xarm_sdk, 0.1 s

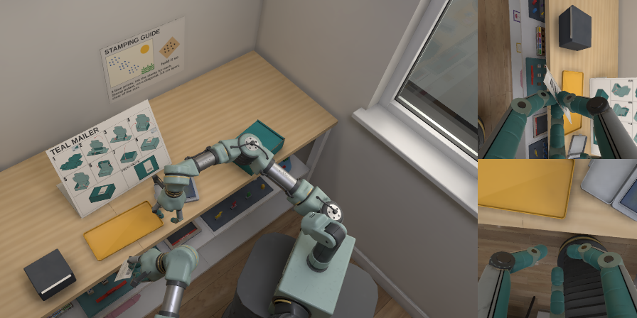R 548 -2 992, 9 7 -99, -77 -62 -12, 31, tips 0 -24 147, 20 12 147, -20 12 147. L 534 236 1043, 67 7 -74, 73 16 67, 0, tips 0 8 146, 6 -3 146, -6 -4 145. Base. Camera 145 663 2360, 17 -59 -79, -91 -40 11
right.set_servo_cartesian([547.8, -1.8, 992.0, -173.1, -0.1, -51.2])
right.set_gripper_position(188)
right.move_thumb(0.0, -24.2, 147.1)
right.move_index(20.5, 11.8, 146.6)
right.move_middle(-20.1, 11.5, 146.6)
left.set_servo_cartesian([534.1, 235.6, 1042.6, 138.0, 3.0, 99.5])
left.set_gripper_position(0)
left.move_thumb(0.0, 8.3, 146.0)
left.move_index(5.5, -3.1, 145.8)
left.move_middle(-5.7, -3.5, 145.2)
base.move(0.0, 0.0, 0.0)

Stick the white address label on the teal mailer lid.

right.set_servo_cartesian([547.8, -1.6, 992.0, -173.1, -0.1, -51.2])
right.set_gripper_position(189)
right.move_thumb(0.0, -24.1, 146.5)
right.move_index(20.6, 11.8, 146.6)
right.move_middle(-20.4, 11.7, 146.7)
left.set_servo_cartesian([490.3, 183.3, 1046.9, 139.2, 1.6, 111.5])
left.move_thumb(0.0, -3.4, 139.8)
left.move_index(-9.4, 5.8, 135.7)
left.move_middle(8.0, 4.5, 136.2)
